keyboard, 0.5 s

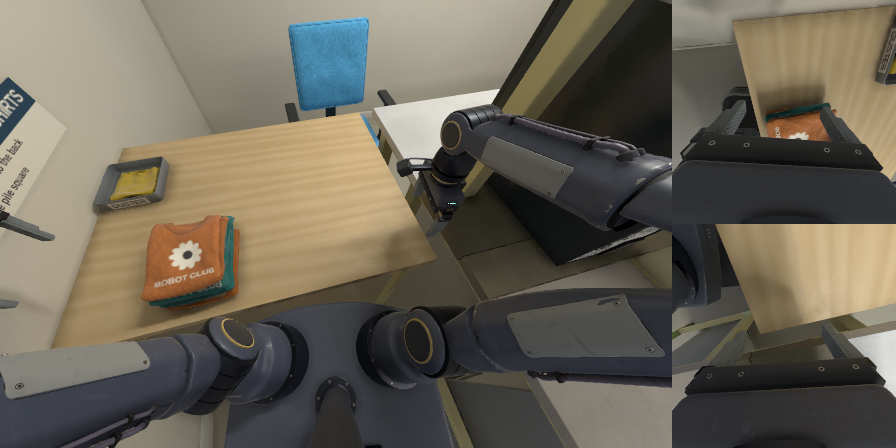R 215 448 315, 0 100 0, -9 0 100, 108. L -535 365 139, -1 100 7, -8 -7 99, 108. Base. Head -5 58. Camera 586, 0 85 53, 100 0 0

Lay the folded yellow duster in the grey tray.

esc
